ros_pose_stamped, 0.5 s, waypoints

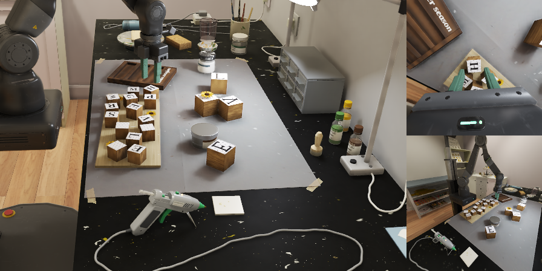R 461 127 88, 0 -1 -100, 68 -74 0, 46. Base. Camera 371 -1443 764, 15 86 -49, 99 -15 5
pose: {position: {x: 0.4607, y: 0.1266, z: 0.0878}, orientation: {x: 0.932, y: 0.363, z: -0.003, w: 0.003}}
gripper: {position: 0.0457}
base: {forward: 0.0000, left: 0.0000, turn_left: 0.000}

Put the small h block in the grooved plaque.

pose: {position: {x: 0.4615, y: 0.1300, z: 0.0874}, orientation: {x: 0.933, y: 0.359, z: 0.000, w: 0.001}}
base: {forward: -0.0002, left: 0.0002, turn_left: 0.000}
